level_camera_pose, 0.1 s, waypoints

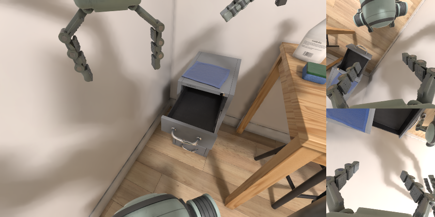R 196 124 548, -69 72 7, -25 -15 -96, 116. L -76 150 250, 0 100 0, -94 0 -33, 116. Camera 1050, 0 71 71, 100 0 0
R549531387431572507475485404116 L481538313500600500406500467116

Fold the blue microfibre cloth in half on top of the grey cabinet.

R548534389430571508475486404116
